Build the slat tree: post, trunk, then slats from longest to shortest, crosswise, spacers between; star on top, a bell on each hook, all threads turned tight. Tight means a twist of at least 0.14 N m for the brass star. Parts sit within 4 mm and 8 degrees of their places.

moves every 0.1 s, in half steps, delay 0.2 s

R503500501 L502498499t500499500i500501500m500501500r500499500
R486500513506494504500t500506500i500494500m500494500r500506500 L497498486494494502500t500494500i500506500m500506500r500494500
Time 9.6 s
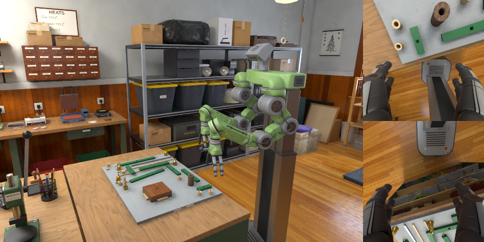C515 R543656667500600500520500402126t518426647i518574647m482574647r482426647e611620692 L548656576500600500480500598126t518574647i518426647m482426647r482574647e619618593

R458500533516482511500t500512500i500489500m500489500r500511500 L492498463484482503500t500488500i500512500m500512500r500488500
R438500548525474517500t500511500i500489500m500489500r500511500 L483498444474474505500t500489500i500511500m500511500r500488500
R428498556530472519500t500509499i500489499m500490499r500510499 L479498437471472508500t500491500i500511500m500511500r500489500
R419494559535470522500t500506500i500489500m500489500r500511500 L476496434470472510500t500494500i500511500m500511500r500489500e484512495
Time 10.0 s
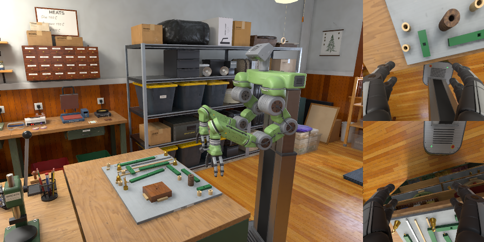C515 R535656674493599510531512406111t518437647i518563647m482563647r482437647e608620691 L546655568499599490469509595110t518563647i518437647m482437647r482563647e617620592

R413488561537466523500t500505500i500489500m500489500r500511500 L472490431469470515500t500495500i500511500m500511500r500489500
R409478561539462523500t500505500i500488500m500488500r500512500 L467484429467468520500t500495500i500511500m500511500r500489500
R402468559544462523500t500507500i500489500m500489500r500511500 L463478428466468524500t500493500i500511500m500511500r500489500
R396458554546462524500t500508500i500489500m500489500r500511500 L457472428465468529500t500492500i500511500m500511500r500489500
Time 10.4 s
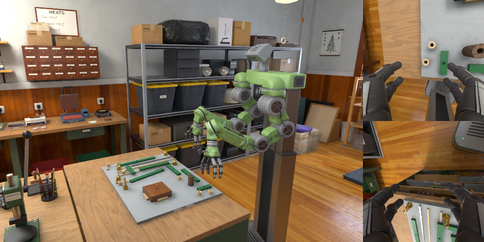C515 R516653687474592531549540422090t518444647i518550647m482550647r482450647e601624689 L540654553494594467447525581090t518555647i518450647m482450647r482550647e613624591

R394452549548460524500t500508500i500488500m500488500r500512500e470508493 L453466429465470533500t500492500i500511500m500511500r500488500e486514496
R394444542549458521500t500509500i500488500m500488500r500512500 L448462435466472537500t500491500i500512500m500512500r500488500
R395436533549458521500t500509500i500494500m500490500r500510500 L443456439468474543500t500491500i500510500m500510500r500494500
R398430524550460523500t500509500i500495500m500495500r500505500 L441450444472478548500t500491500i500505500m500505500r500495500
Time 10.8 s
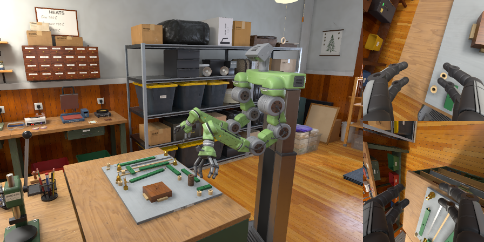C515 R492643698450572548559569457066t518455647i518536647m482536647r482464647e593625687 L529647537484581444425527560066t518545647i518463647m482463647r482536647e607627590

R400426515552460523500t500511500i500496500m500497500r500503500 L438444449473482551500t500489500i500504500m500504500r500496500
R405424507551462521500t500504500i500492499m500493499r500507499 L435442459476486553500t500496499i500508498m500508498r500492498
R413424500551462519500t500515497i500475493m500476493r500524493 L433440466479490556500t500485497i500524493m500524493r500475493
R421424491549464519500t500504500i500500499m500500499r500500499 L432438474483494556500t500496500i500499500m500499500r500501500
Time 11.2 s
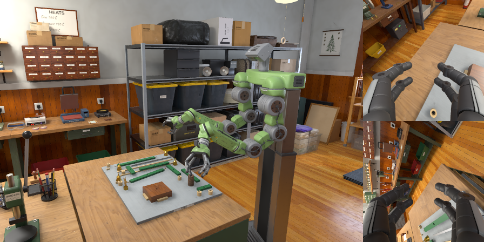C515 R470628702428545552554584502048t518466647i518530647m482530647r482470647e586626686 L515635525469561427411507544047t518534647i518471647m482471647r482530647e602630588

R427426485546466518500i500507501m500507501r500493501 L433436483485498556500r500507502
R436432479544468517500 L435436490490504556500
R445436476544470517500 L438438498493508555500
R453442474541474516500 L441442505496510552500t500501500
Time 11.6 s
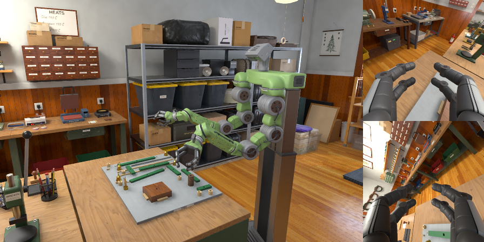C515 R455613700414522545542582538040t518471647i518527646m482527646r482473646e581626686 L501623521454540421411480542040t518529647i518473646m482473646r482527646e598632587

R459448472536476513500 L442444511498512549500
R474464479525482511500 L446448516500514544500
R490482491 L451452519501516542500
L456456521505518539500
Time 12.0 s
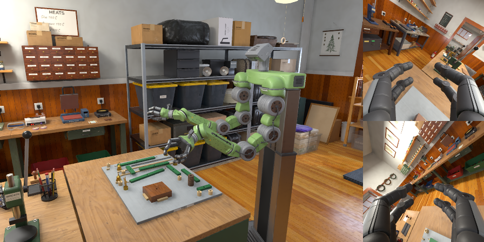C515 R444602694406503533525571566044t518470647i518530646m482530646r482470646e576625686 L488611522438519424427451547044t518530647i518470647m482470647r482530647e595633586

L462460524505520534500
L473472520504514524500
L489488510502508512500
hold
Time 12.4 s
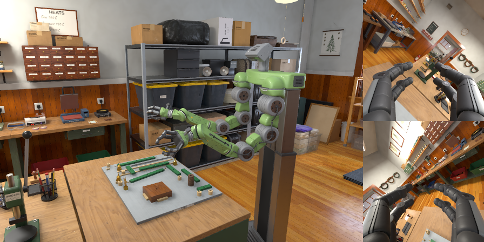C515 R443601693405501531523570568044t518470647i518530646m482530646r482470646e575625686 L478601527426503433449432553044t518530647i518470647m482470647r482530647e591633586

hold
hold
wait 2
R504496501 L504498501
hold
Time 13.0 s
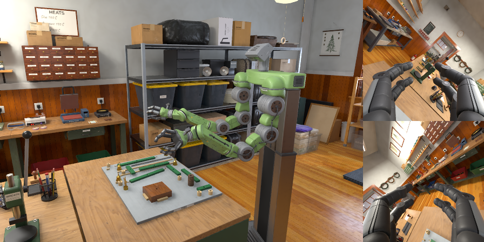C515 R443601693405501531522570568044t518470647i518530646m482530646r482470646e575625686 L477601527425502434451431553044t518530647i518470647m482470647r482530647e592634586

L504496501
hold
hold
hold
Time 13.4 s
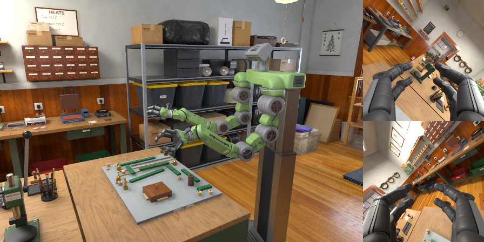C515 R444600693405501531522570568044t518470647i518530646m482530646r482470646e576625686 L478601527425502434451431553044t518530647i518470647m482470647r482530647e592634586

L502494499496500501500
L502480499491500505500
L501464502487500511500
L499448504480500515500
L496436514472504518500
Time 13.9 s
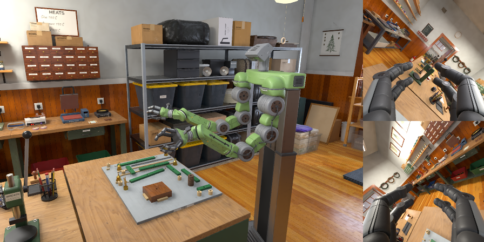C515 R444600693405501531522570568044t518470647i518530646m482530646r482470646e576625686 L477597527425495434454432557044t518530647i518470647m482470647r482530647e592634586

L493426528464510519500
L488424546460516518500
L482428565457524517500
L474440587453532510500
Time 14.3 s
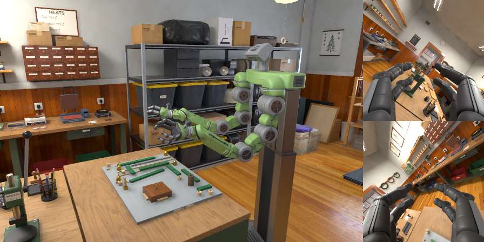C515 R444600693405501531523570568044t518470647i518530646m482530646r482470646e576625686 L475581533423470443466443575044t518530647i518470647m482470647r482530647e590634585

L469462603452540501500
L465492615454544490500
L467522621457548479500
L469554627459550465500e530388507
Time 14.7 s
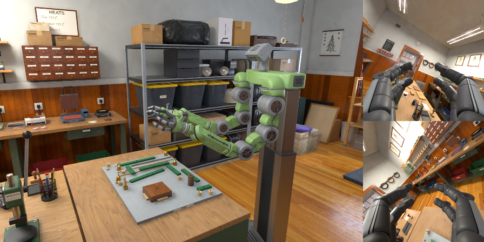C515 R443600693405501531523570568044t518470647i518530646m482530646r482470646e576625686 L468573554414456476489470595044t518530647i518470647m482470647r482530647e593628586

L474590629461552452500
L480624610466546438500
L497628573473534438500
L510620543478524442500
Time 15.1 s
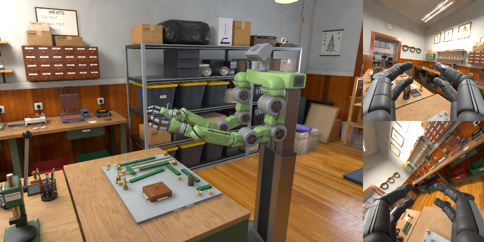C515 R444600693405501531522570568044t518470647i518530646m482530646r482470646e576625686 L462590579403482514515495599044t518530647i518470647m482470647r482530647e598608588

L520614523483516444500
L527596510486510452500
R504498501 L528576501488504460500
L523554499492502469500
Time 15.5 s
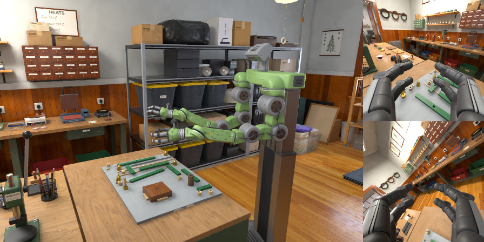C515 R444600693405501531523570568044t518470647i518530646m482530646r482470646e576625686 L465615585406522527527500596044t518530647i518470647m482470647r482530647e599606587

L516530499494500481500
L508512499497500492500
hold
hold
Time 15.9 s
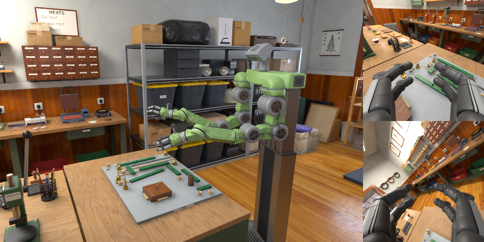C515 R444600693405501531522570568044t518470647i518530646m482530646r482470646e576625686 L468623585411537526528500596044t518530647i518470647m482470647r482530647e599606588

hold
hold
R502494499503500501500
R501484497504498507500
R502468493508496512500e496498501
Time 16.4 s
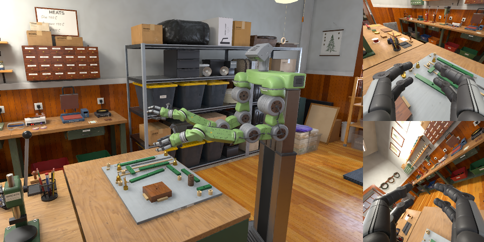C515 R444600693405501531522570568044t518470647i518530646m482530646r482470646e576625686 L468623585411537526528500596044t518530647i518470647m482470647r482530647e599606588

R501450485513494521500e500492500 Le497500499
R502436474520490527500
R505430458525482530500
R507428439529476530500
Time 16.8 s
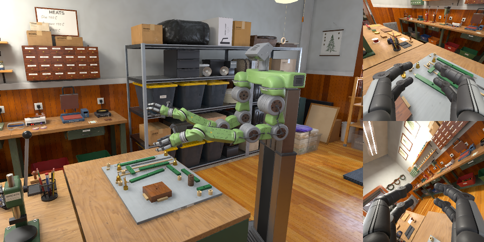C515 R443592691405488527512566574044t518470647i518530646m482530646r482470646e576624686 L468623585411537526528500596044t518530647i518470647m482470647r482530647e599606588

R510436418535468528500
R515452400540462524500
R518478386543456515500
R522508378546452505500e508466504
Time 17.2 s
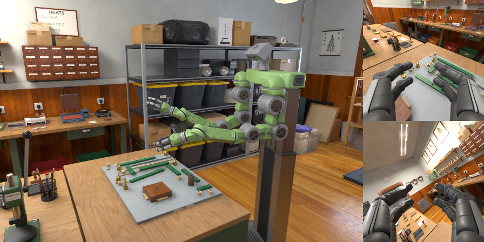C515 R444577675407465503485547587044t518470647i518530646m482530646r482470646e575625686 L468623585411537526528500596044t518530647i518470647m482470647r482530647e599606588

R525538380549450494500e503482503 Le497506499
R524578378554448478500
R525604405552458468500e501486502
R526612434547466465500e497498503
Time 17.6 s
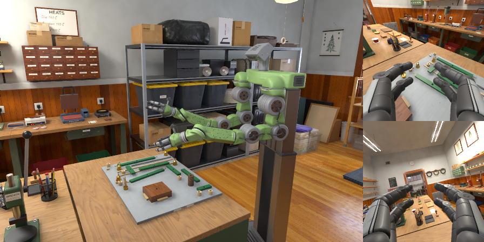C515 R449581649413470461455517587044t518470647i518530646m482530646r482470646e577620686 L468623585411537526528500596044t518530647i518470647m482470647r482530647e599607587

R526616459546474461500e498492501 Le497502499
R528608482542482462500e498486501
R527598497537490464500
R523580507528494471500
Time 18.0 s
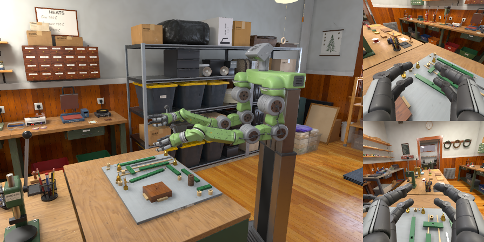C515 R455609635423514438438502578044t518470647i518530646m482530646r482470646e578617686 L468623585411537526528500596044t518530647i518470647m482470647r482530647e599607587

R518556511522496478500
R511534509514498485500
R506514504
hold
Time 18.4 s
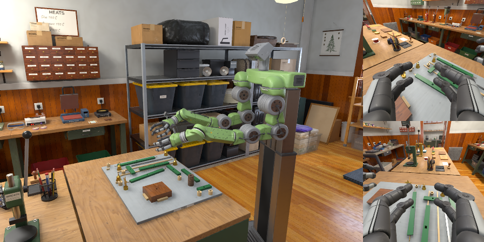C515 R458622637428535440436500577044t518470647i518530646m482530646r482470646e578615687 L468623585411537526528500596044t518530647i518470647m482470647r482530647e599607587

R503498501502500499500
hold
hold
Rt500496501i500503501m500503501r500497501
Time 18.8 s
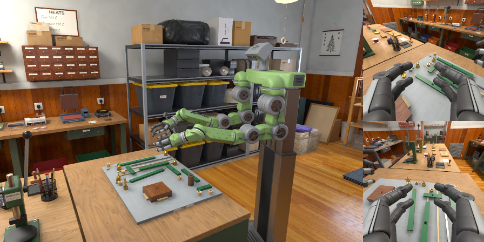C515 R458624637429538441436500577044t518470647i518530646m482530646r482470646e578615687 L468623585411537526528500596044t518530647i518470647m482470647r482530647e599607587

Rt500484504i500515504m500516504r500484504
Rt500469503i500531503m500531503r500469503
Rt500463498i500537499m500537499r500463499
Rt500475496i500529496m500529496r500471496
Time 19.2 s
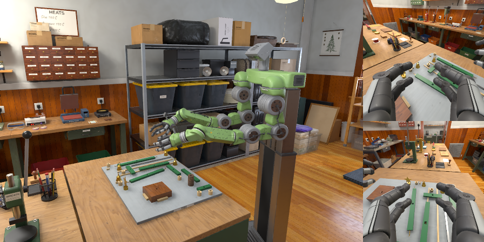C515 R458624637429538441436500577064t518460650i518539649m482540649r482460649e578614687 L468623585411537526528500596044t518530647i518470647m482470647r482530647e599607587

Rt500485496
hold
hold
Rt500500501i500501500
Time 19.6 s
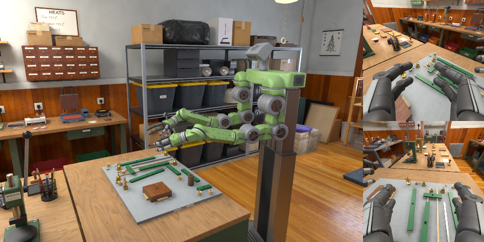C515 R458624637429538441436500577126t518427647i518573647m482573647r482427647e578614687 L468623585411537526528500596044t518530647i518470647m482470647r482530647e599607587

Rt500503500i500498500m500498500r500502500
R503500503506494500500t500512500i500492500m500493500r500507500 L511500488
R503504508518486502500t500512500i500488500m500487500r500512500 L523500469e508510493
R503508514529478505500t500510500i500488500m500488500r500512500 L537498447
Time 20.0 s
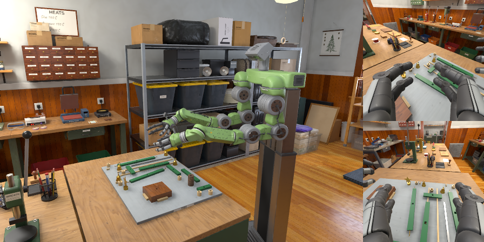C515 R459624637430539440434499576124t518430647i518570647m482571647r482429647e578614687 L469623584411537526528500596044t518530647i518470647m482470647r482530647e600607587

R505512520540470506500t500507500i500488500m500488500r500512500 L548496429
R505510521546464510500t500506500i500488500m500488500r500512500 L554496416
R505514521546464512500t500505500i500488500m500488500r500512500 L557500413
R503516522544466512500t500505500i500488499m500488499r500512499 L559498412
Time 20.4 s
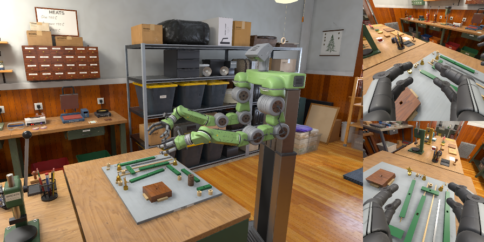C515 R459626640439550439423480561099t518442647i518557647m482557647r482443647e573613687 L477623572411537526528500596044t518530647i518470647m482470647r482530647e603609585

R503516522542466511500t500507500i500488494m500488494r500512494 L558498411
R505514521540466512500t500508500i500488489m500488489r500512489 L558498411
R505514520538466512500t500509499i500488486m500488486r500513486 L557498411
R505514520534466512500t500509495i500489490m500489490r500511490 L556498416
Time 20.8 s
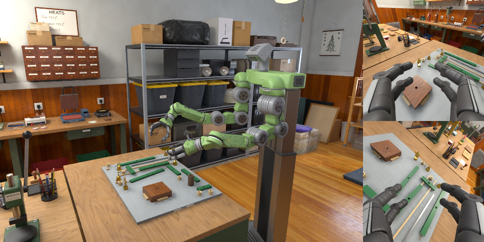C515 R460630645449564442414458529076t518449647i518541643m482541643r482459643e567610688 L489623553411537526528500596044t518530647i518470647m482470647r482530647e608610581

R504514518533466510500t500509491i500490494m500490494r500510494 L553498421
R504512518532466508500t500510488i500490498m500490498r500509498 L543498435
R504512518530468509500t500511488i500489499m500489499r500511499 L531498454
R504514518529466509500t500510493i500495500m500495500r500505500 L518498477
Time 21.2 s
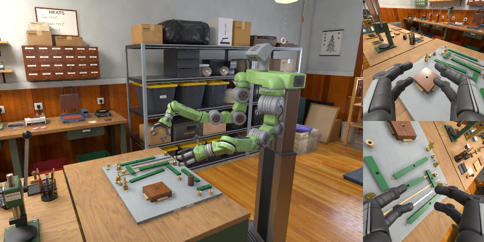C515 R461634649457574448415447494049t518462640i518527631m482527631r482473631e563607688 L500623535411537526528500596044t518530647i518470647m482470647r482530647e609609575

R505514520529464509500t500508497i500495500m500495500r500505500 L508498493
R505512520527462510500t500508499r500503500
R505514520526460508500
R505514520527458506500t500505500
